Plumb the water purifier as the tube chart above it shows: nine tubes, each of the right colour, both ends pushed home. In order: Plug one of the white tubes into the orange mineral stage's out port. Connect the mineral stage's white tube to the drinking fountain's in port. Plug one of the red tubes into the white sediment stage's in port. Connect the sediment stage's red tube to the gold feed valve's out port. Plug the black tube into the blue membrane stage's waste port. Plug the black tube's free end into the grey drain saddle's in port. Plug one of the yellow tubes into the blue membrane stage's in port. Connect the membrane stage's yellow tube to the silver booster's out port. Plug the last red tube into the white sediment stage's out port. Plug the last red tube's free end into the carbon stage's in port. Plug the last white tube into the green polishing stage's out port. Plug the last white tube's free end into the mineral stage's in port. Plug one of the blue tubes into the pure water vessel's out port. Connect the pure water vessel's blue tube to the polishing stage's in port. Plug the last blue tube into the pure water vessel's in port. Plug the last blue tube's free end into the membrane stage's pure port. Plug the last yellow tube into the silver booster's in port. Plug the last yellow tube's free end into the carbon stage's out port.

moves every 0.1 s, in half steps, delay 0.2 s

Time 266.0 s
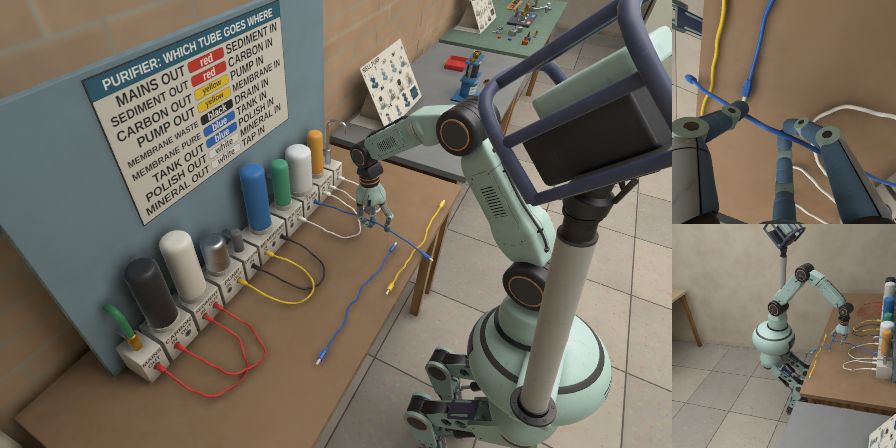C543 R532721489514598490423517561030t500447647i507503646m493504647e569606443

R575512440479500475500
R567518448476500469500
R559520453472500464500
R544518464466500458500
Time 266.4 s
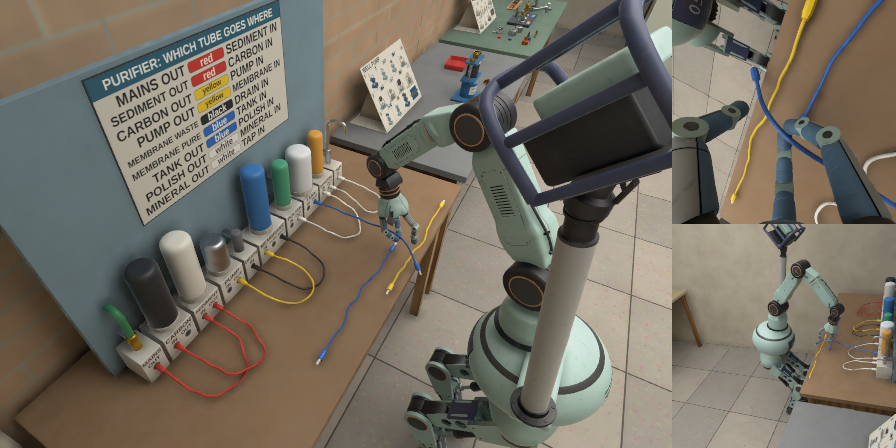C543 R550723475530593476427538557029t500447647i506504646m493504647e571604441

R529516476462500456500
R523516483463500452500
R521516485463500452500
R515512489470500462500
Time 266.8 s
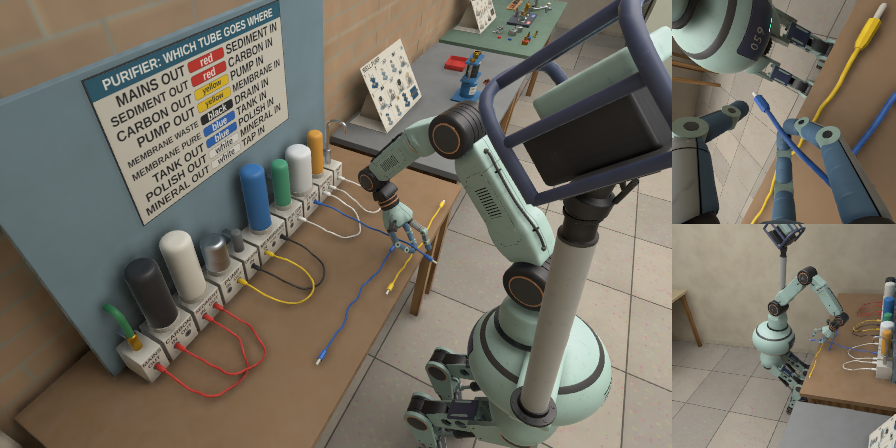C543 R559726468557569455446573542029t500447647i507504646m493504646e561618452

R508508492479500473500
R506504494491500485500
R502502498
hold
